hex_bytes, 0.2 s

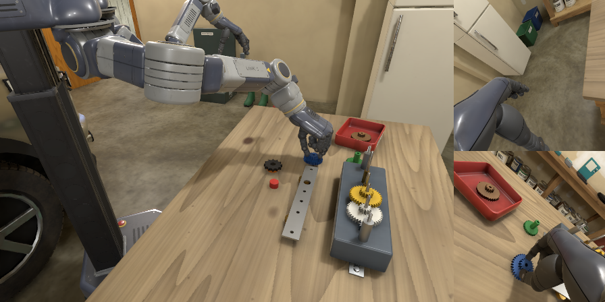R 217 406 613, 2 100 -1, 92 -2 -40, 8, tips 15 30 124, 15 63 126, 6 44 67, -10 41 59, -21 40 54. L 13 243 1108, 0 100 0, -95 0 -32, 96, tips 15 12 123, 21 -106 124, 4 -106 125, -13 -107 122, -28 -104 102. Base. Camera 429, -3 53 85, 100 5 0

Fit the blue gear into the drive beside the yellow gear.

7FB80A74E800800800FFF8008008008008008008018017EB80180B7EE7FD80F7E8800800800800800800000800800800800800800800800800800800800800800800800800800
